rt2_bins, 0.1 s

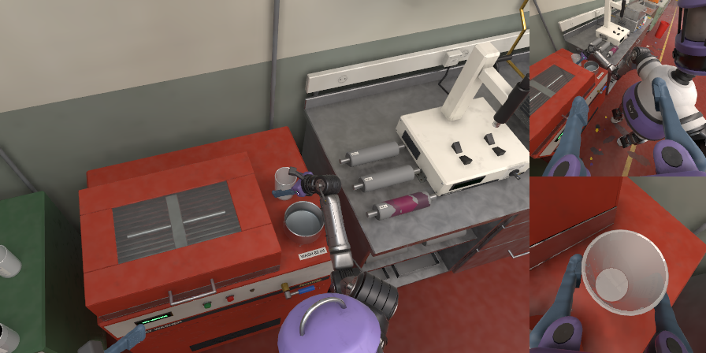R 444 -647 61, 76 -10 -64, -14 -99 0, 100. L 356 78 592, -37 -80 -47, -90 18 40, 100. Camera 144 120 1314, 25 -50 -83, -88 -47 2

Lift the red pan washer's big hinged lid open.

0 122 129 134 128 128 128 0 128 128 128 128 128 128 0
